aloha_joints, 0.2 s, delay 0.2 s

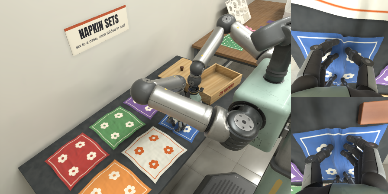R joints 114 17 -126 119 -55 7 8, 420 -78 18, -1 0 -100, -100 1 1, 26, tips 0 -26 145, 23 27 146, 0 18 147, -23 9 147. L joints 107 22 -118 119 -63 5 4, 418 84 19, -1 0 -100, 100 0 -1, 34, tips 0 24 145, 23 -9 147, 0 -28 147, -23 -8 148. Torso joints 652. Base. Camera -48 758 934, 55 -53 -64, -74 -67 -9
[1.876, 0.381, -2.062, 2.082, -1.105, 0.080, 0.076, 0.27, 0.000, 0.024, 0.145, 0.023, -0.009, 0.147, 0.000, -0.028, 0.147, -0.023, -0.008, 0.148, 1.988, 0.291, -2.202, 2.081, -0.952, 0.126, 0.135, 0.21, 0.000, -0.026, 0.145, 0.023, 0.027, 0.146, 0.000, 0.018, 0.147, -0.023, 0.009, 0.147, 0.652, 0.000, 0.000, 0.000]

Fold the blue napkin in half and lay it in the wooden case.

[1.873, 0.378, -2.066, 2.076, -1.105, 0.074, 0.075, 0.27, 0.000, 0.024, 0.145, 0.023, -0.001, 0.147, 0.000, -0.028, 0.146, -0.023, -0.006, 0.147, 1.986, 0.290, -2.205, 2.078, -0.952, 0.122, 0.132, 0.04, 0.000, -0.009, 0.139, 0.023, 0.019, 0.144, 0.000, 0.009, 0.144, -0.023, 0.000, 0.143, 0.651, 0.000, 0.000, 0.000]
